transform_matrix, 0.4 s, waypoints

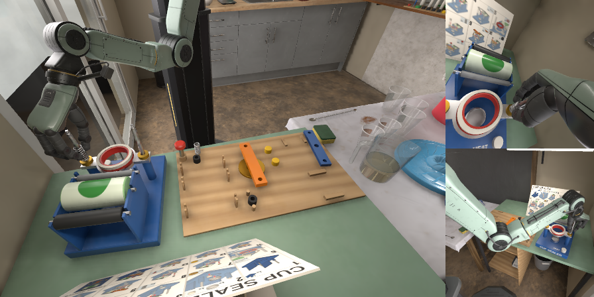R 309 -578 956, 0 0 -100, 52 -85 0, 12, tips 19 39 148, 31 72 150, 8 69 149, -14 51 67. Camera 851 -519 1328, -57 44 -69, 62 79 -1
matrix: 0.854 0.521 -0.001 0.309 0.521 -0.854 -0.002 -0.578 -0.002 0.001 -1.000 0.956; gripper: 0.012; thumb: 0.019 0.039 0.148; index: 0.031 0.072 0.150; middle: 0.008 0.069 0.149; ring: -0.014 0.051 0.067

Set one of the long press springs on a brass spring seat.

matrix: 0.854 0.520 -0.001 0.310 0.520 -0.854 -0.001 -0.579 -0.002 0.000 -1.000 0.955; gripper: 0.015; thumb: 0.019 0.038 0.148; index: 0.031 0.073 0.150; middle: 0.008 0.070 0.149
